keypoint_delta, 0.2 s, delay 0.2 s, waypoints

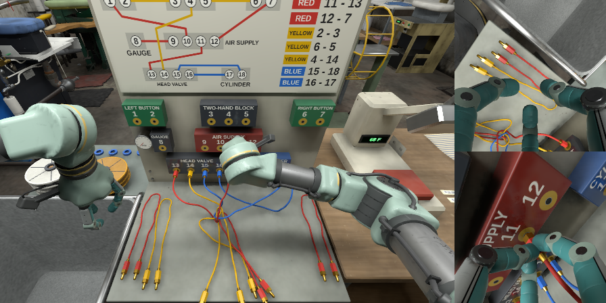R 30 439 518, 0 56 83, 0 83 -56, 2, tips 0 2 139, 10 5 146, -11 5 146. L -286 432 294, -13 99 5, -93 -14 34, 27, tips 0 21 147, 19 -11 146, -19 -11 147. Base. Head 0 40. Camera 1531, 0 65 76, 100 0 0

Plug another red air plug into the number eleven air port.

R502496515502474517502517490t500512491i468482472m533483472 L500500502495500501503501498i500500500m500500500 B500500500 E502500
